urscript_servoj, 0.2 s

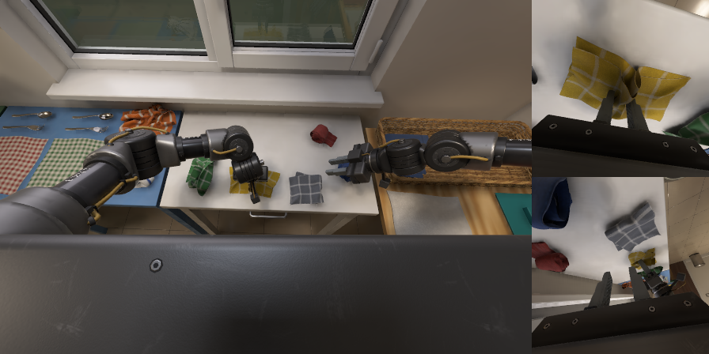R joints 70 58 -114 115 -14 -6 60, 441 -211 929, 25 65 -72, -93 37 0, 31. L joints 53 10 -89 88 -73 -54 157, 458 48 816, 32 -1 -95, 3 100 0, 22. Torso joints 864. Base. Head 0 64. Camera 111 0 1538, 44 0 -90, 0 -100 0
servoj([1.2267, 1.0192, -1.9837, 2.0013, -0.2448, -0.1125, 1.0466]) # right
rq_move(184) # right
servoj([0.9182, 0.1733, -1.5586, 1.5390, -1.2713, -0.9393, 2.7468]) # left
rq_move(204) # left
set_torso([0.864])
set_base([0.000, 0.000, 0.0000])
set_head([0.0011, 1.1207])

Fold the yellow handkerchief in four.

servoj([1.2276, 1.0180, -1.9834, 1.9990, -0.2461, -0.1105, 1.0482]) # right
servoj([0.9139, 0.1755, -1.5650, 1.5309, -1.2494, -0.9417, 2.7280]) # left
rq_move(213) # left
set_base([0.000, 0.000, 0.0004])
